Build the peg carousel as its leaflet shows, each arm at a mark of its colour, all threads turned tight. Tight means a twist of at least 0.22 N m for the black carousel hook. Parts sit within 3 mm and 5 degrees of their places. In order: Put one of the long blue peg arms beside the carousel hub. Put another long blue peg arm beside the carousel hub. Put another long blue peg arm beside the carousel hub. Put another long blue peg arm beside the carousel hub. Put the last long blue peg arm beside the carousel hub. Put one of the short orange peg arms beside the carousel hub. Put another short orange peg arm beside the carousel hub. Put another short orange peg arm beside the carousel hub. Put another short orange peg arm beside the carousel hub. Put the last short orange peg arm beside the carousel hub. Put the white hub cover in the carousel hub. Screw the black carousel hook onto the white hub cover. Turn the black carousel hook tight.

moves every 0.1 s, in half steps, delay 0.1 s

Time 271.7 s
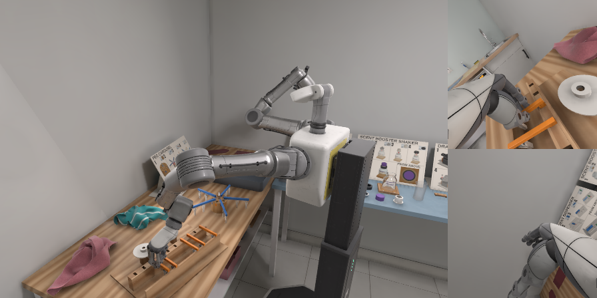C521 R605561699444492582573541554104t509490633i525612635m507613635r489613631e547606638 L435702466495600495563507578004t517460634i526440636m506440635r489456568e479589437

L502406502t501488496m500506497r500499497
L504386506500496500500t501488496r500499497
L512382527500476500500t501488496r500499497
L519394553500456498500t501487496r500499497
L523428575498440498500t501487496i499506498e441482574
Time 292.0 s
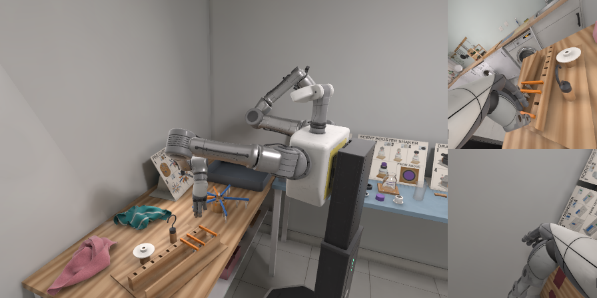C521 R606561699444492582573542554104t509490633i525612635m507613635r489613631e547606638 L468690527501600495502505600015t516465634i526434636m507434636r489456571e460591494

L472500372496582502500e521462396
L479512391498568502500
L485526417498552502500e519506421
L491534448498534502500e509526453
L496534476498516502500e499532484
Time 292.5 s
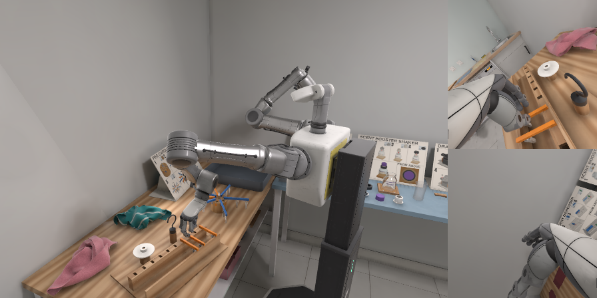C521 R606561698444492582573542554104t509490633i525612635m507613635r489613631e547606638 L462694499497600496560506580015t516465634i526434636m507434636r489456571e465585466

L502522494
hold
hold
hold
L502512498
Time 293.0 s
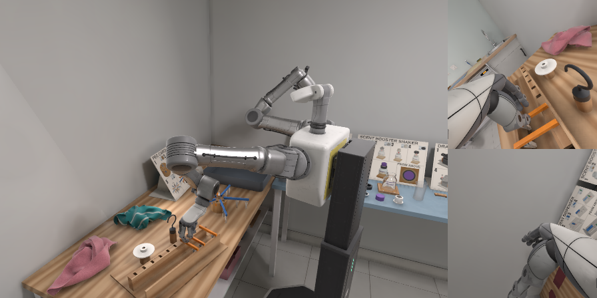C521 R606561699444492582573542554104t509490633i525612635m507613635r489613631e547606638 L461698498496600495563506577015t516465634i526434636m507434636r489456571e465588464

L500526498498500502500
L502532500
L502528502t500499500i500501500m500501500
L502514500t500495499i500503499m500503499
L502502498t500499500i500502500m500502500
